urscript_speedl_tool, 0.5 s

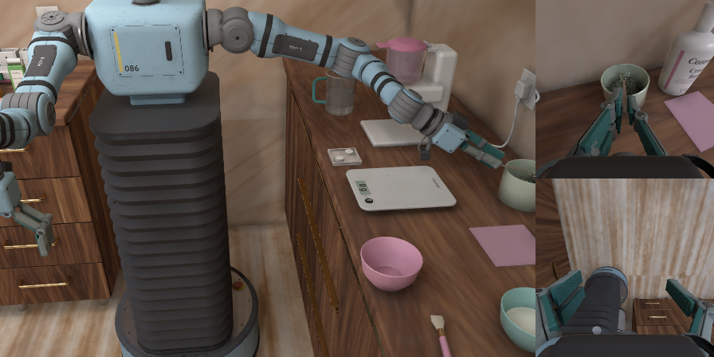R -456 557 653, 0 100 0, -100 0 -9, 120. L 498 545 940, 86 47 -19, -22 1 -97, 8. Camera 640, 0 53 85, 100 1 0

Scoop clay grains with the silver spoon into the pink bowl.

speedl(in_tool([0.000, 0.000, 0.000, 0.00, 0.00, 0.00]), a=5) # right
rq_move(0) # right
speedl(in_tool([-0.012, 0.001, -0.021, -0.01, 0.60, -0.01]), a=5) # left
rq_move(255) # left
